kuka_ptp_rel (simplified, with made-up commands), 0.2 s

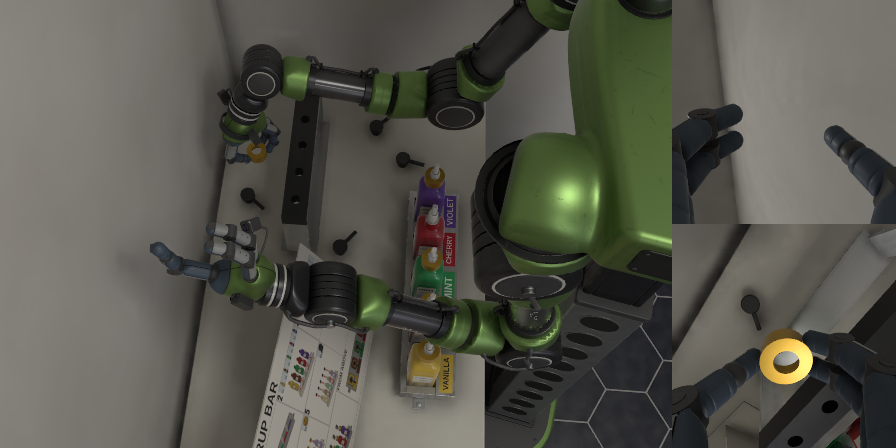R joints -13 15 88 21 -78 139, 573 -77 196, -7 -10 -99, -58 -81 12, 29, tips 0 -24 145, 12 22 146, -12 23 146. L joints 15 -18 142 0 -12 0, 462 323 691, 45 12 88, 85 23 -47, 63, tips 0 41 146, 12 -40 147, -12 -40 146. Torso joints 793. Base. Camera 176 617 1548, 13 -39 -91, -96 -29 -1

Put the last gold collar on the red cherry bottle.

R: PTP_REL {A1 -3.18, A2 -3.17, A3 8.14, A4 0.20, A5 -6.70, A6 -0.53}
R: GRIP(14.5)
